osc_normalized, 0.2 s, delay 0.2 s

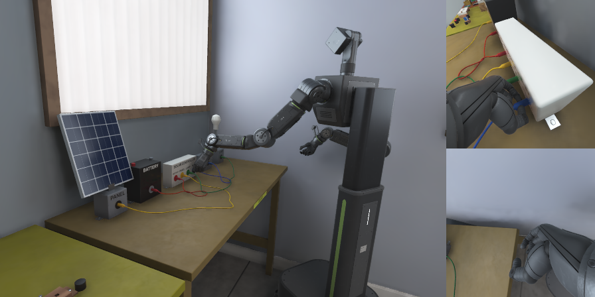R 359 -51 127, 37 83 -43, 47 -56 -68, 12, tips 14 22 90, 14 57 91, 5 37 62, -8 34 55, -18 32 50. L 478 605 35, 47 6 -88, 59 -77 26, 0, tips 13 -30 89, 15 -48 92, 5 -38 52, -9 -37 47, -19 -35 43. Base. Camera -857 1177 477, 86 -47 -21, -48 -88 4

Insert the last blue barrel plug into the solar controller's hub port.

[0.006, 0.004, -0.002, 0.000, 0.000, 0.000, 0.69, 0.000, 0.000, 0.000, 0.000, 0.000, 0.000, 0.000, 0.000, 0.000, 0.000, 0.000, 0.000, 0.000, 0.000, 0.000, -0.045, -0.014, -0.002, 0.000, 0.000, 0.000, 1.00, 0.000, 0.000, 0.000, 0.000, 0.000, 0.000, 0.000, 0.000, 0.000, 0.000, 0.000, 0.000, 0.000, 0.000, 0.000, 0.001, 0.001, -0.002]
